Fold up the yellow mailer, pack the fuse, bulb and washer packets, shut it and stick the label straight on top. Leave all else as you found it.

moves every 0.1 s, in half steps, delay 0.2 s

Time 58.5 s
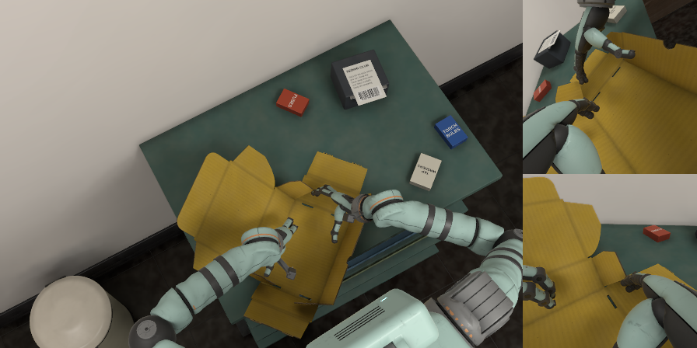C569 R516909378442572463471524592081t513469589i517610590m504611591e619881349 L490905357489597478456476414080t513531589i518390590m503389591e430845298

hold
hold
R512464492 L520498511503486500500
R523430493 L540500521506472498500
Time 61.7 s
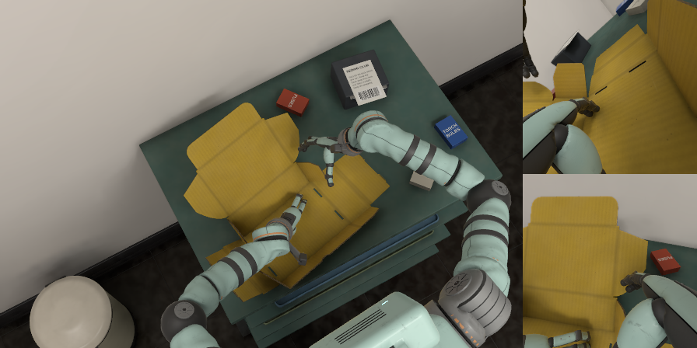C569 R511892404459571442455539580081t513469589i518610590m504611591e603864373 L498924378500600502462501408080t512532588i518391590m504388589e444849307

Li501501501m501512508
Lt495498502
R498500504 Lt496498502m501513508
R497500505
Lt497498501i500500501
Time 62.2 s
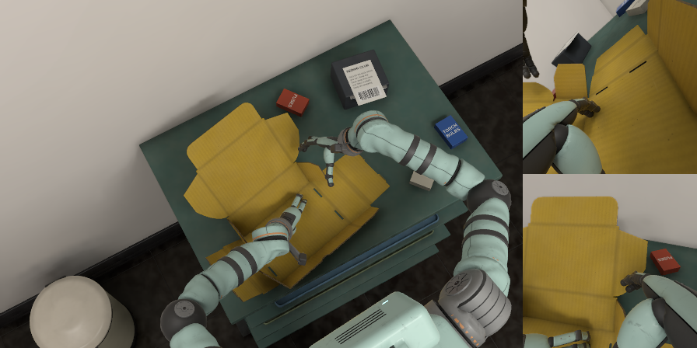C569 R511892404459571442455539580081t513469589i518610590m504611591e603864373 L498924378500600502462502407080t511531589i519391591m504388590e444849307

Li500499500
Lt498498501m500513508
Lt498498502
L496520495493510501500m500514508
L490520501493522501500t498498502
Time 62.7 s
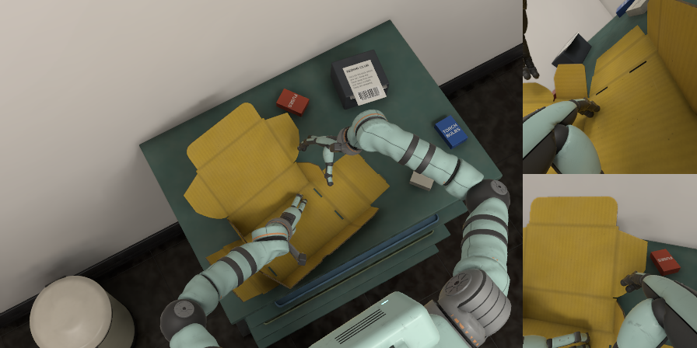C569 R511892404459571442455539580081t513469589i518610590m504611591e603864374 L498924378500600502462502408080t511531588i518390590m504388590e444849307

L487514503491520502500i499500499m501514508
L492502499493504504500
L495476491491496505500t498498502
L496438477485500507500
